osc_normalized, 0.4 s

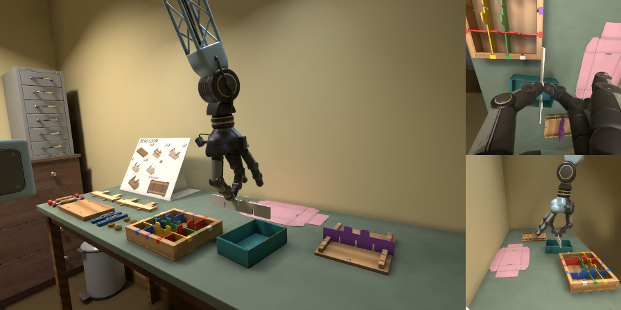R 592 -158 938, 11 0 -99, 99 -8 11, 0, tips 0 -12 175, 30 104 173, 0 8 177, -30 99 175. Base. Camera 47 -538 1122, 82 56 -13, 55 -83 -5

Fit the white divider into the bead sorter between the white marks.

[-0.146, 0.654, -0.010, 0.019, -0.007, -0.003, 1.00, 0.000, 0.000, 0.000, 0.000, 0.000, 0.000, 0.000, 0.000, 0.000, 0.000, 0.000, 0.000, 0.000, 0.000, 0.000]
